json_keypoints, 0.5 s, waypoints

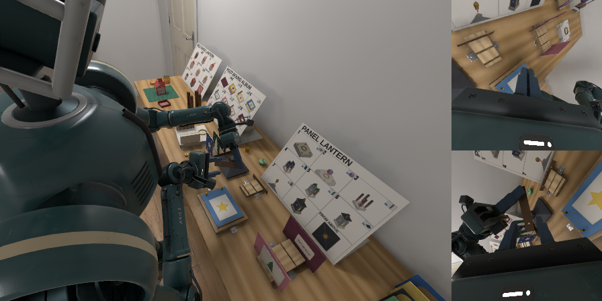R 352 149 186, 80 40 -45, -21 -51 -83, 38. L 440 143 174, 14 -70 -70, -55 -64 53, 2. Base. Camera 164 -336 714, 31 69 -66, 93 -35 7
{"right": {"points": [256.4, 100.9, 239.7, 358.3, 163.9, 209.9, 345.9, 134.4, 161.6]}, "left": {"points": [422.5, 226.9, 258.1, 433.6, 135.6, 180.2, 446.0, 150.1, 168.2]}, "base": [0.0, 0.0, 0.000]}

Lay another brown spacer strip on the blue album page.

{"right": {"points": [293.1, 117.2, 219.0, 394.5, 180.7, 188.7, 382.4, 150.7, 140.6]}, "left": {"points": [422.7, 227.0, 258.0, 434.4, 136.5, 179.4, 445.5, 149.4, 168.8]}, "base": [-0.2, 0.1, 0.000]}
